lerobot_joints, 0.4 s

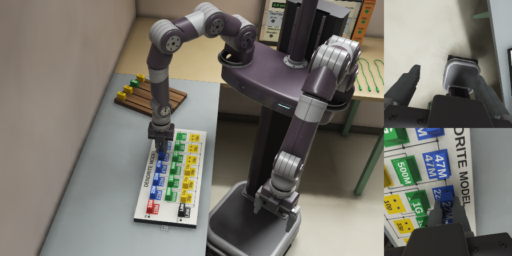R joints 21 58 26 99 1 -2 -54, 357 -301 67, -1 0 -100, 52 -85 -1, 18. L joints 7 40 19 84 0 36 -7, 503 242 248, 0 0 -100, 0 -100 0, 94. Torso joints 833. Base. Camera 1270 464 1270, -61 -42 -67, -60 80 4
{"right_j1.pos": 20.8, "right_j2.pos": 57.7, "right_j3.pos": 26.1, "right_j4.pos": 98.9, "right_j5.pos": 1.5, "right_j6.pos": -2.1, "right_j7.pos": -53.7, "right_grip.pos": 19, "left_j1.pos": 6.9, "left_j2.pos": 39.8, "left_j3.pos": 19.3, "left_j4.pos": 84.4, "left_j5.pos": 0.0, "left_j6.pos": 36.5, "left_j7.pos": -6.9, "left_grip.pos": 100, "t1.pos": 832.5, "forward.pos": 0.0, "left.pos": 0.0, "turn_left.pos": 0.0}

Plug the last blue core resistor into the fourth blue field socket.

{"right_j1.pos": 21.0, "right_j2.pos": 59.2, "right_j3.pos": 26.1, "right_j4.pos": 97.8, "right_j5.pos": 2.0, "right_j6.pos": -2.6, "right_j7.pos": -54.5, "right_grip.pos": 0, "left_j1.pos": 6.9, "left_j2.pos": 39.8, "left_j3.pos": 19.3, "left_j4.pos": 84.4, "left_j5.pos": 0.0, "left_j6.pos": 36.5, "left_j7.pos": -6.9, "left_grip.pos": 100, "t1.pos": 832.5, "forward.pos": 0.0, "left.pos": 0.0, "turn_left.pos": 0.0}
